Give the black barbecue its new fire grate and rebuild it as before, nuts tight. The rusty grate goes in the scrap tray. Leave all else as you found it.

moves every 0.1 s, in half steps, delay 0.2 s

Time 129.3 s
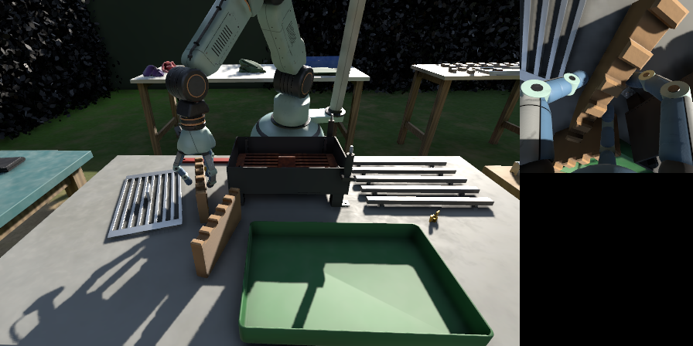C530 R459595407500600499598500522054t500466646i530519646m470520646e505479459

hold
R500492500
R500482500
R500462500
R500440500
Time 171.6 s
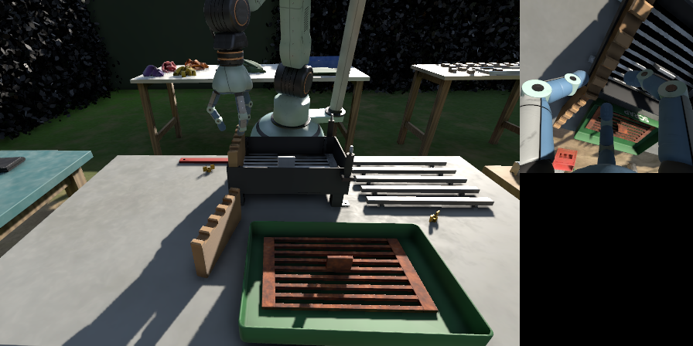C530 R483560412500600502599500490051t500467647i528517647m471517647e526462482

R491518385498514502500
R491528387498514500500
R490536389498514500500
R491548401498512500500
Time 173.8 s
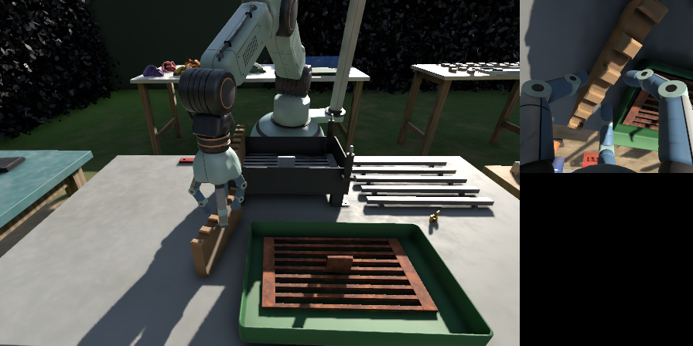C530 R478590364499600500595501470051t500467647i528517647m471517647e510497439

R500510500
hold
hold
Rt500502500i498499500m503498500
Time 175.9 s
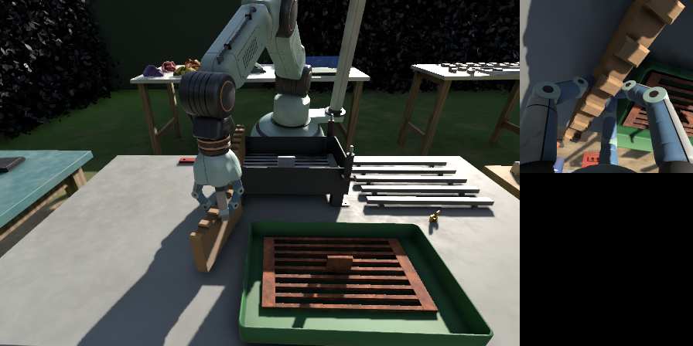C530 R478591364499600500595501470015t500476647i506510642m494510642e510497439

Rt500531482i491478488m509477487
hold
R500486502i492478489m508477488
R500478502
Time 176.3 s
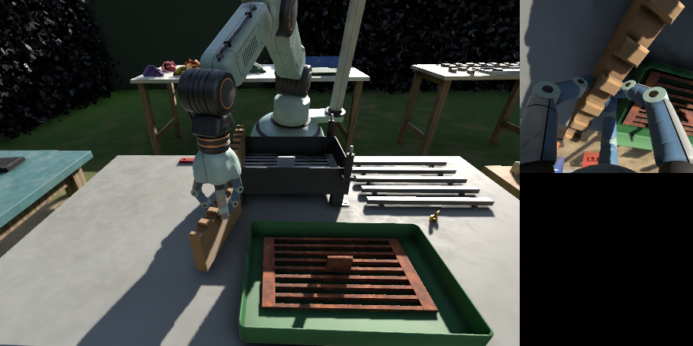C530 R478590363499600500595501470015t500476647i507509642m494509643e510497439

R500460500t500532482i494478490m507477489
R500442500
R500424500t500533481i495478490m506476489
R502414502
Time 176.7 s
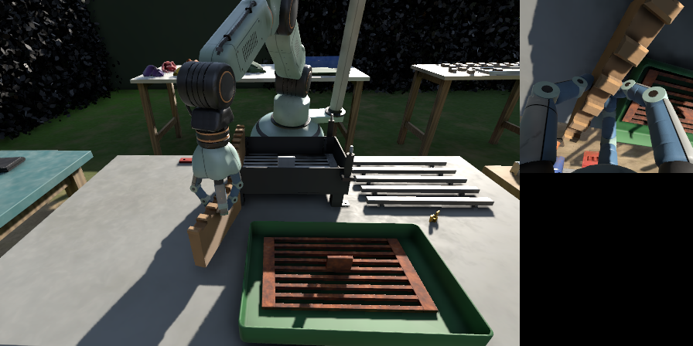C530 R478587364499600500595501470015t500475647i507509642m494509643e510495440

R506410505i496477490m505476489
R511408509
R528414521502496500500
R547420535502494500500
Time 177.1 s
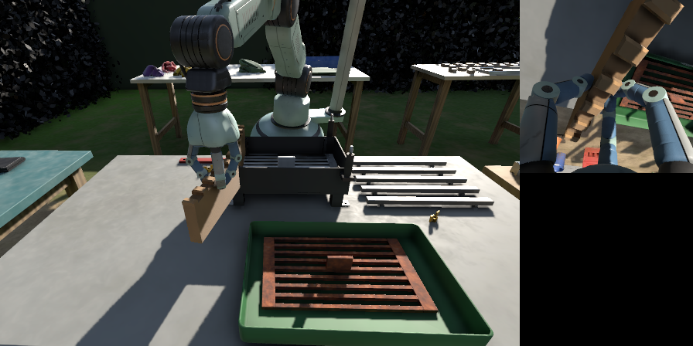C530 R479569364499600500595501470015t500475647i507508642m494508643e511491444

R562432548502494500500
R573444557502494500500
R583458562502492500500t500534480m504477490
R588466566502492500500
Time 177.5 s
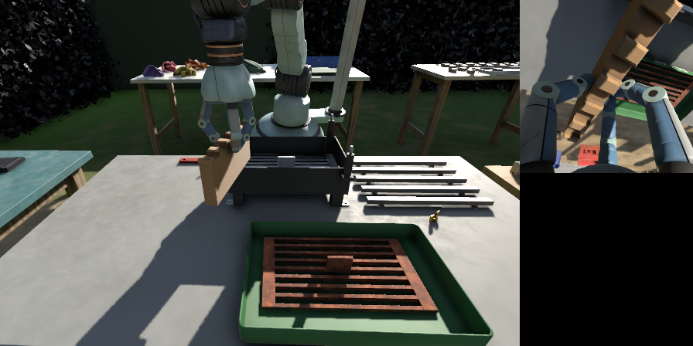C530 R488552370499600501596501473015t500475647i507508643m494508643e518481452

R594472571504492500500
R598478573504490498500
R600480574504490498500
R597480575504490498500
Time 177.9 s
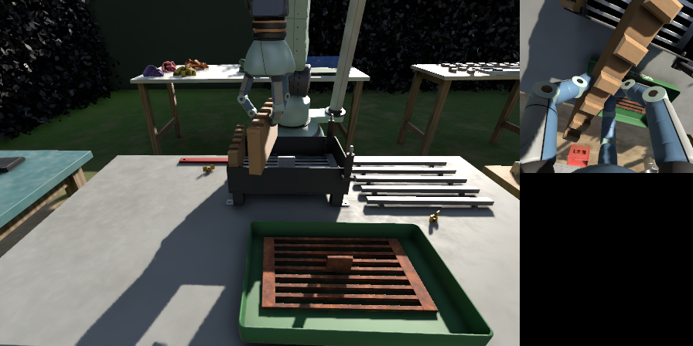C530 R504546383499600502597502478015t500475647i507508643m494508643e527468468

R598482573502490498500
R598482571502492498500
R594482569504492498500
R584484564504492498500
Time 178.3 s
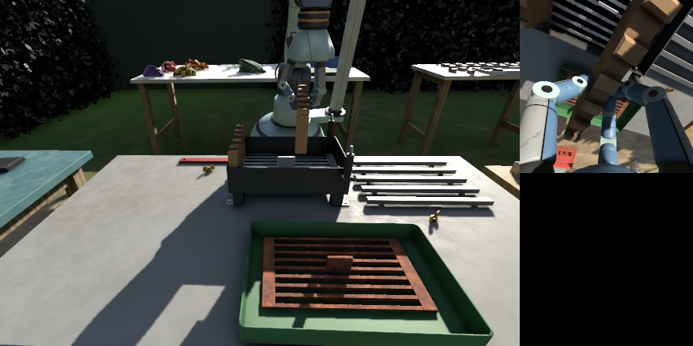C530 R529542401499600503599501486015t500475647i507508643m494508643e534461484

R569492553502492498500t500534479i496478491
R556504541502494498500
R543530530
R532558521502498500500
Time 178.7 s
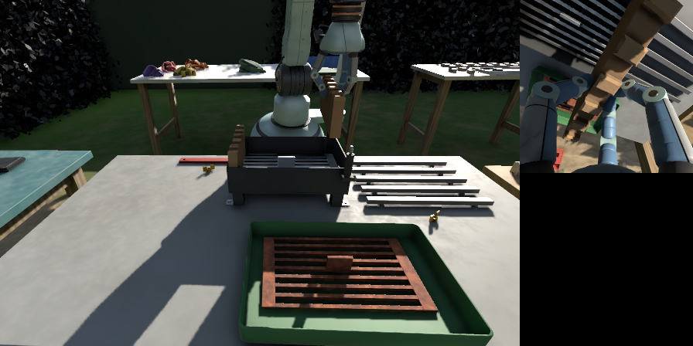C530 R546540413499600505600501492015t500475647i507508643m494508643e534458496

R521568514
R509562507
R502546502i497478491m503477491
R500528500
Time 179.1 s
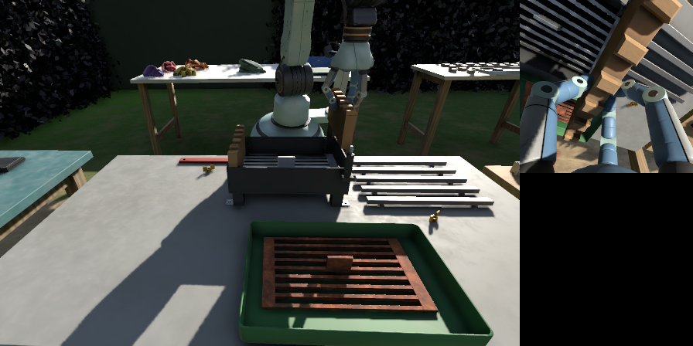C530 R555551420499600506600501494015t500475647i507508643m494508643e534458496

R500510500
R500500500500498500500
hold
R500494502500500500500
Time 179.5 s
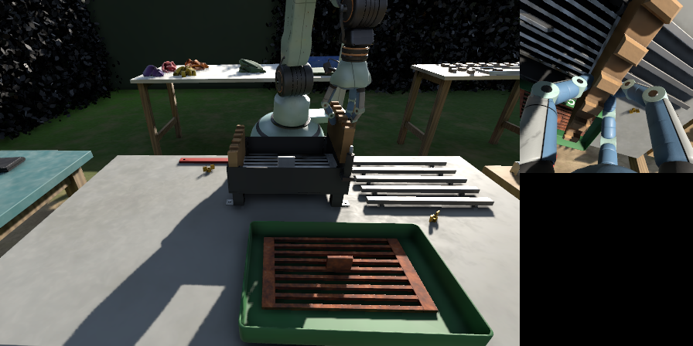C530 R555560420499600506600501494015t500475647i507508643m493508643e535459493

hold
R500498500
R502504500
R502506502
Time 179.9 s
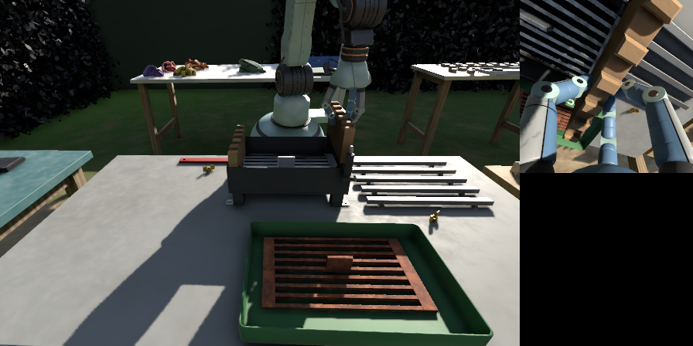C530 R555559420500600506600501495015t500475647i507508643m493508643e535459493

R502504502
R502504500
R502506498
R500506496
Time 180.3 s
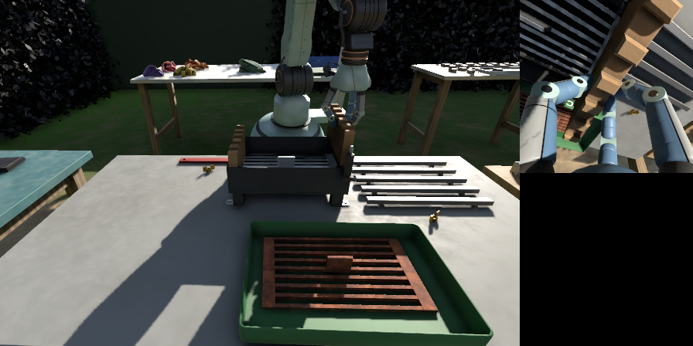C530 R556561420500600506600501495015t500475647i507508643m493508643e535459492

R500504498
R500506500
R500506500498502500500
R500506500496502500500
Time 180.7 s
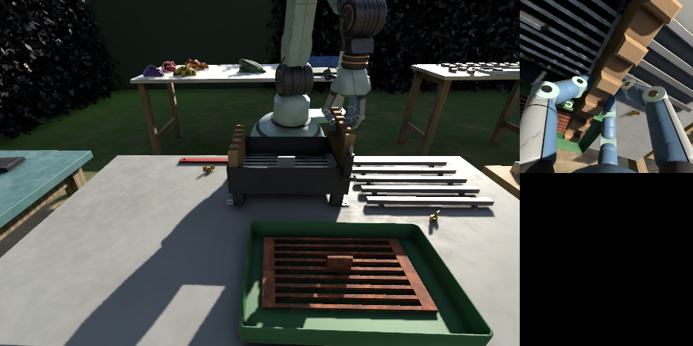C530 R556564420500600506600501495015t500475647i507508643m493508643e535459490

R502506502496500502500
R502506502
R500506502496500500500
R500506504496500500500
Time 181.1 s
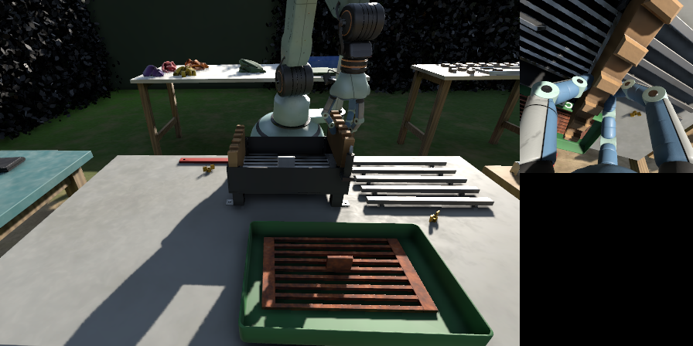C530 R556566420500600504600501494015t500475647i507508643m493508643e535459490

R500506504
R500506502498500500500
R500506502
R500506504498500502500
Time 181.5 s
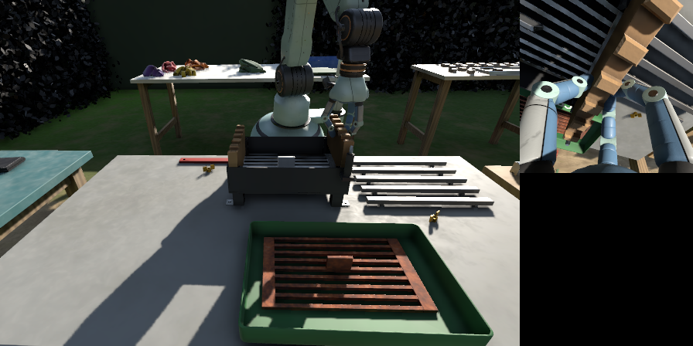C530 R556569421500600502600500494015t500475647i507508643m493508643e535459491

R500506504
R500504502
R500506500
R500506500
